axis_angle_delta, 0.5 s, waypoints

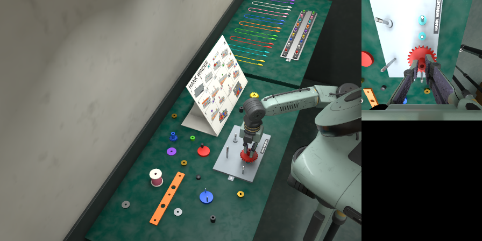R 514 -42 91, 0 0 -100, -93 -36 0, 15. Base. Camera -70 807 1361, 53 -44 -73, -69 -72 -6

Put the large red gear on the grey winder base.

position: -0.1 0.0 -2.6; rotation: -0.75 -0.64 -0.16 0.1; gripper: 0.0
base: 0.0 0.0 0.0
